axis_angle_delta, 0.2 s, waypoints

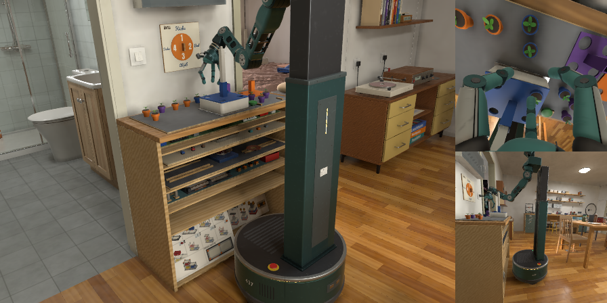R 551 -16 951, 3 8 -100, -24 -97 -8, 68, tips 0 -42 153, 36 21 152, -36 21 152. Base. Camera -976 1150 1307, 72 -59 -37, -65 -76 -4

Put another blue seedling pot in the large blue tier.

position: 3.1 1.5 -1.3; rotation: 0.26 0.01 0.97 7.8; gripper: 6.8; thumb: 0.0 0.0 0.0; index: 0.0 0.0 0.0; middle: 0.0 0.0 0.0
base: 0.0 0.0 0.0
